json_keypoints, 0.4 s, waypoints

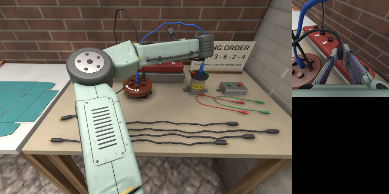R 897 -14 1037, 72 58 -38, 68 -69 25, 15. Base. Camera 241 5 1307, 76 4 -64, 6 -100 0
{"arm": {"points": [810.2, -83.3, 1082.5, 884.9, -1.8, 1032.7, 908.5, -25.5, 1041.2]}, "base": [0.0, 0.0, 0.000]}

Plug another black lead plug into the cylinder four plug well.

{"arm": {"points": [870.5, -40.0, 1041.1, 955.5, 44.1, 1027.1, 968.4, 28.8, 1027.7]}, "base": [0.0, -0.1, 0.000]}
